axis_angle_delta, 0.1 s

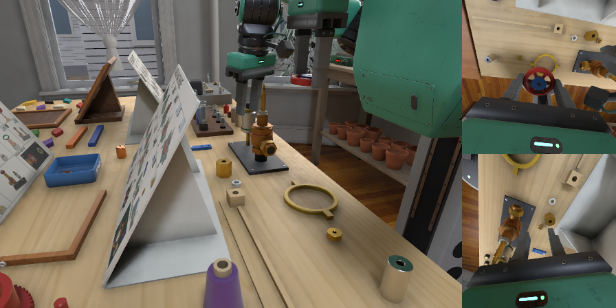R 441 -58 179, 5 -10 -99, 82 57 -2, 35. L 382 118 271, -1 0 -100, 0 -100 0, 59. Base. Camera 607 578 344, -18 -90 -40, -98 20 0

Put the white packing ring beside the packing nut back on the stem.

right position: 2.1 2.5 -4.8; rotation: 0.81 0.35 -0.48 3.8
left position: 0.0 0.0 0.0; gripper: 4.9
base: 0.0 0.0 0.0
